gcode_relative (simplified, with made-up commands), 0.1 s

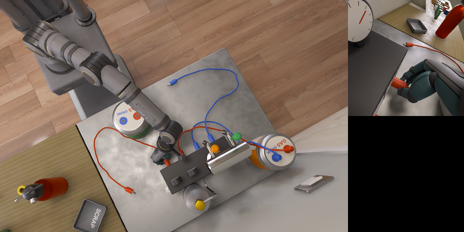R 623 188 64, 36 22 -91, -7 -96 -26, 11, tips 11 28 103, 18 53 106, 4 50 106. Base. Camera 643 215 1146, -15 8 -99, 46 89 0

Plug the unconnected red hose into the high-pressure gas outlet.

G91 G1 X0.0 Y0.0 Z0.0 A0.0 B0.0 C0.0 S0.5
